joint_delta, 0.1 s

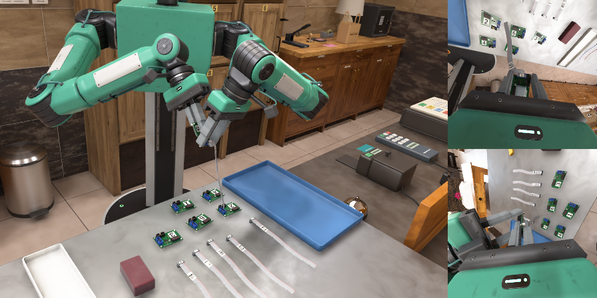R joints 70 8 -59 100 -139 89 -70, 637 104 244, 58 37 -73, -39 -66 -64, 6. L joints 74 29 -52 85 -91 101 97, 657 120 230, -4 -40 -92, 71 -65 25, 39. Torso joints 587. Camera 1416 43 608, -88 13 -46, 10 99 9

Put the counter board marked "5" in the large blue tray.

R500500500499500500500494 L500500500501500500499490
